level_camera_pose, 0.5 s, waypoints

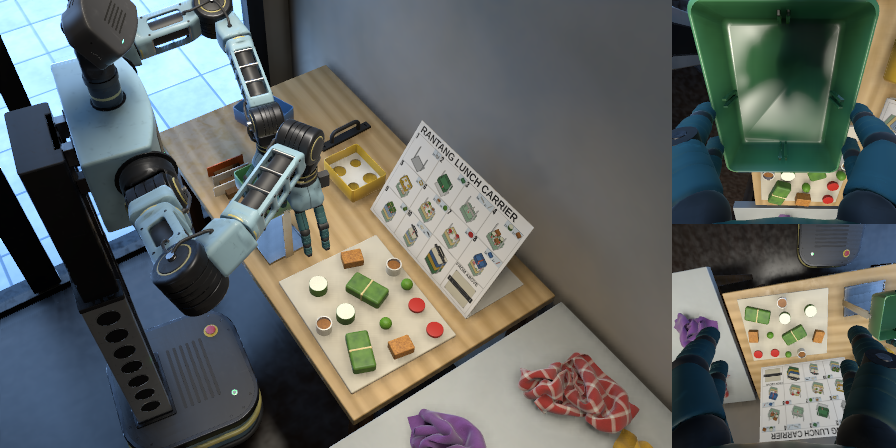R -62 1077 869, 0 100 0, -41 0 91, 112, tips 19 -66 131, 19 66 131, -19 66 131, -19 -66 131. L -153 1287 1153, 0 100 0, 83 0 55, 112, tips 19 65 130, 19 -68 130, -19 -68 130, -19 66 130. Base. Camera 2312, 0 78 63, 100 0 0
R484769467500600500459500591112t500500500i500500500m500500500r500500500 L462822538500600500583500555112t500500500i500500500m500500500r500500500 B500500500

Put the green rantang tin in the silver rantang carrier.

L462848538500600501583500555101t500485504i500526506m500526506r500477505
